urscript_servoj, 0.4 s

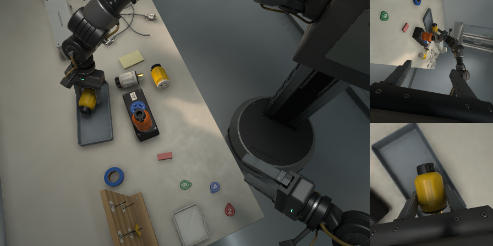R joints -61 117 16 59 -27 30 -100, 531 -747 54, 36 -3 -93, 36 -92 17, 54. L joints 76 0 -48 67 -69 14 -42, 555 -173 262, -18 -91 -37, -12 -35 93, 86. Torso joints 664. Camera 698 -253 754, -33 -19 -93, -49 87 -1
servoj([-1.0708, 2.0404, 0.2777, 1.0312, -0.4723, 0.5215, -1.7466]) # right
rq_move(130) # right
servoj([1.3244, -0.0053, -0.8407, 1.1635, -1.2036, 0.2424, -0.7287]) # left
rq_move(57) # left
set_torso([0.664])

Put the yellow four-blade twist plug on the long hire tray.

servoj([-1.1541, 2.0390, 0.3057, 1.0149, -0.4120, 0.5091, -1.7214]) # right
rq_move(152) # right
